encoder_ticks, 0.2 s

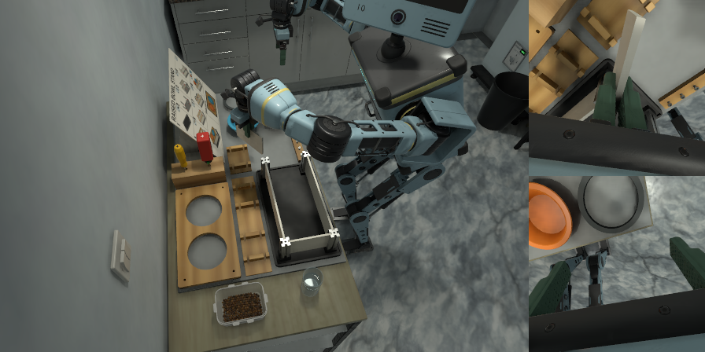R joints 126 67 -77 119 -76 106 -126, 415 -326 1053, 1 0 -100, 0 -100 0, 110. L joints 133 15 -99 72 106 -90 4, 579 69 1019, 1 0 -100, -79 -62 -1, 5. Torso joints 403. Base. Camera 600 867 1858, -5 -59 -81, -99 11 -2
3484,2810,1167,3397,1179,3256,613,110,3558,2216,919,2870,3249,1029,2099,5,403,0,0,2048

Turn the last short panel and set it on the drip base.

3483,2810,1166,3397,1178,3255,613,110,3581,2255,909,2949,3266,1034,2246,0,405,0,0,2048
